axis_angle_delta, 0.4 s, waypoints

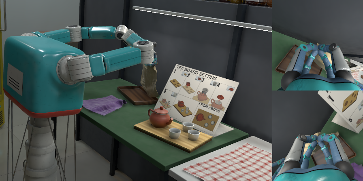R 640 -80 239, 72 -23 -65, -62 20 -76, 6, tips 0 -9 120, 8 0 120, 0 10 120, -8 0 119. L 717 101 236, 72 -23 -66, 63 -19 75, 4, tips 0 10 121, 8 0 120, 0 -7 120, -8 0 119. Base. Camera -584 -1384 628, 62 73 -30, 78 -62 9

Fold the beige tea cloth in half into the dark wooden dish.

right position: -3.1 1.0 -3.8; rotation: 0.29 0.96 0.00 5.3; gripper: 0.0; thumb: 0.0 0.9 -0.6; index: -1.6 0.0 -0.9; middle: 0.0 -1.6 -1.0; ring: 1.3 0.0 -0.8
left position: -2.9 1.0 -3.7; rotation: 0.30 0.95 0.01 5.3; gripper: 0.0; thumb: 0.0 -1.2 -0.7; index: -1.5 0.0 -0.9; middle: 0.0 1.5 -0.9; ring: 1.2 0.0 -0.8
base: 0.0 0.0 0.0
